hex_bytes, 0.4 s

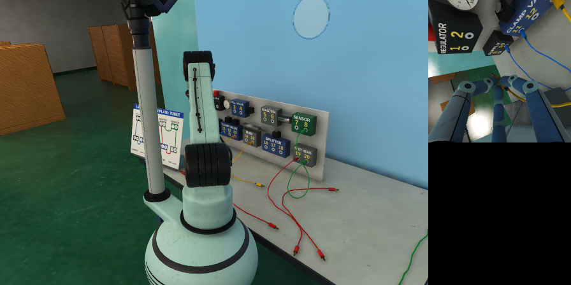R -97 488 1470, 5 68 73, -44 68 -60, 6, tips 0 -12 147, 10 3 145, -10 4 145. Base. Camera 738, -3 41 91, 100 7 0

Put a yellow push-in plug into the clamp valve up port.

AD5A94851809B32933FFB800800800800800800800800800800800800
